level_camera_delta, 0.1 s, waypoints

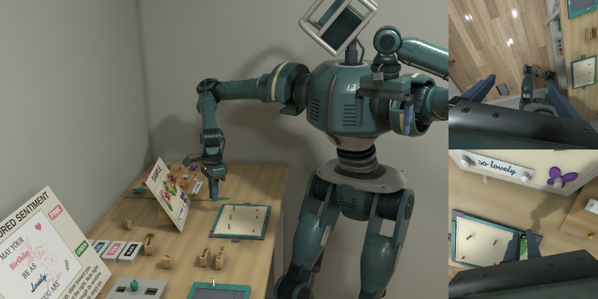R -64 728 1630, 0 100 1, -38 -1 93, 14. L 373 382 1243, 0 100 0, -76 0 65, 110. Base. Camera 790, -1 33 95, 100 4 0

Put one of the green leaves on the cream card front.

R536506382499550501496 L500500500 B500500500
